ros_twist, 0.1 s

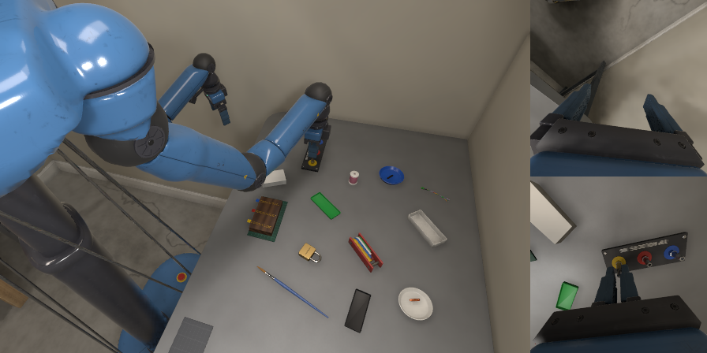R 609 -149 65, 0 0 -100, 89 46 0, 13. L 526 254 57, 12 1 -99, 24 97 4, 94. Base. Camera -10 -620 834, 42 50 -76, 72 -69 -5

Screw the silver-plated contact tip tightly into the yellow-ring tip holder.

right_twist: {linear: {x: 0.000, y: 0.000, z: 0.000}, angular: {x: 0.00, y: 0.00, z: 2.09}}
right_gripper: {position: 0.013}
left_twist: {linear: {x: 0.000, y: 0.000, z: 0.000}, angular: {x: 0.00, y: 0.00, z: 0.00}}
left_gripper: {position: 0.094}
cmd_vel: {linear: {x: 0.000, y: 0.000}, angular: {z: 0.00}}
